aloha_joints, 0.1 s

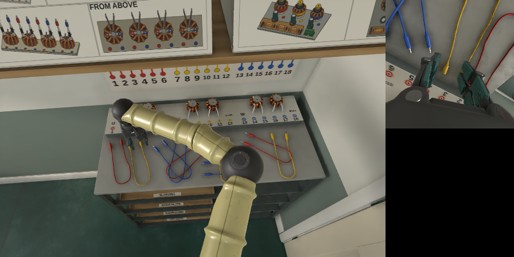R joints 100 12 77 86 101 80 -140, 758 137 59, -1 -1 -100, -52 85 -1, 50. Torso joints 589. Base. Camera 302 -233 965, 53 13 -84, 20 -98 -3
[1.751, 0.218, 1.336, 1.510, 1.767, 1.405, -2.440, 0.45, 0.589, 0.000, 0.000, 0.000]

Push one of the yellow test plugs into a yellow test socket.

[1.737, 0.215, 1.326, 1.508, 1.750, 1.385, -2.443, 0.45, 0.589, 0.000, 0.000, 0.000]
